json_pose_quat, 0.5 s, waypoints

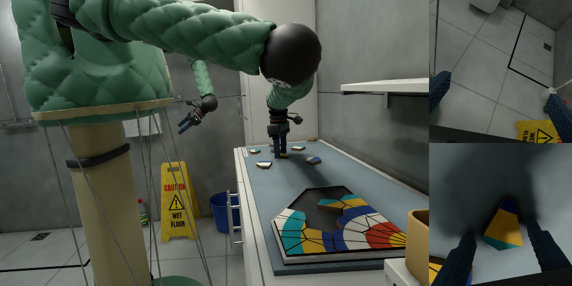R 570 145 32, 0 0 -100, -41 -91 0, 59. L 64 433 122, -82 -14 -55, -29 94 20, 110. Camera 515 -878 305, -20 96 -20, 98 18 -11
{"right": {"position": [0.570, 0.145, 0.032], "rotation": [0.002, -0.978, 0.209, -0.002], "gripper": 0.059}, "left": {"position": [0.064, 0.433, 0.122], "rotation": [0.474, 0.179, -0.862, -0.018], "gripper": 0.110}}

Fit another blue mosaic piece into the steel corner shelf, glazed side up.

{"right": {"rotation": [0.001, -0.979, 0.203, 0.002], "gripper": 0.037}}
